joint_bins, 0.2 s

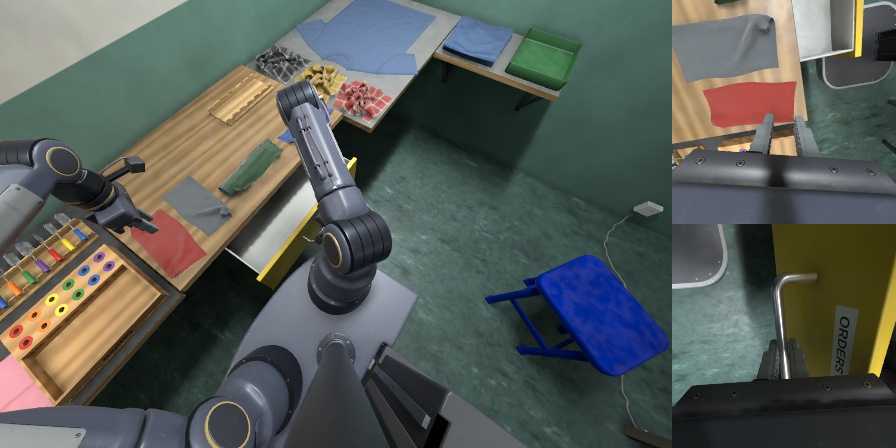R joints 28 69 -29 139 -27 -62 -106, 247 -312 711, 40 -1 -92, 92 2 40, 12. L joints -4 47 38 79 -44 79 -54, 502 24 1032, 0 0 -100, -97 26 0, 26. Torso joints 543. Base. Head -55 66. Camera 8 -50 1533, 23 -33 -91, -82 -57 0

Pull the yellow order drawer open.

130 130 125 131 127 125 126 0 128 128 128 128 128 128 128 59 128 128 128 128 128 128
